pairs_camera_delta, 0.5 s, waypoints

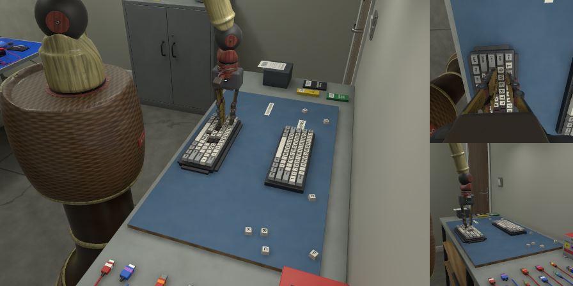R 40 -84 1165, 0 82 57, 94 19 -28, 21. Base. Camera 657, 0 -82 -57

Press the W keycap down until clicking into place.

position x=+0 y=-3 z=-2 rotation rx=+0.0 ry=-0.2 rz=+0.3 grip=-21 | base forward=+0 left=+0 turn_left=+0.0
